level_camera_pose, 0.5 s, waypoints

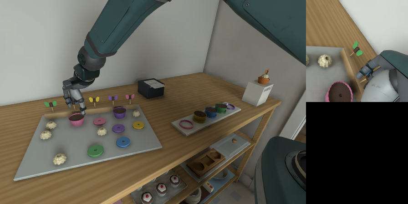R -272 315 507, 1 100 0, -84 1 55, 46, tips 15 5 124, 15 89 126, 6 43 74. Base. Camera 1213, 3 47 88, 100 -7 0
R432579377501600500416501555046t500500500i500500500m500500500 B500500500

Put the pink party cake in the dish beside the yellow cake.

R431589376500600500416500555046t500499500
